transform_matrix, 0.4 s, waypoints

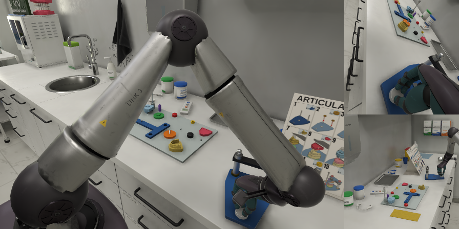R 417 -230 42, 0 1 -100, 60 80 0, 10, tips 15 34 125, 24 60 126, 6 60 126, -10 40 66, -22 39 60. Base. Camera -3 -321 549, 68 56 -48, 63 -78 -1
matrix: -0.798 0.602 0.000 0.417 0.602 0.798 0.005 -0.230 0.003 0.004 -1.000 0.042; gripper: 0.010; thumb: 0.015 0.034 0.125; index: 0.024 0.060 0.126; middle: 0.006 0.060 0.126; ring: -0.010 0.040 0.066; little: -0.022 0.039 0.060
base: 0.000 0.000 0.000

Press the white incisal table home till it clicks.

matrix: -0.799 0.602 0.000 0.416 0.602 0.799 0.005 -0.229 0.004 0.004 -1.000 0.024; gripper: 0.011; ring: -0.010 0.040 0.067; little: -0.021 0.039 0.060
base: -0.001 0.000 0.000
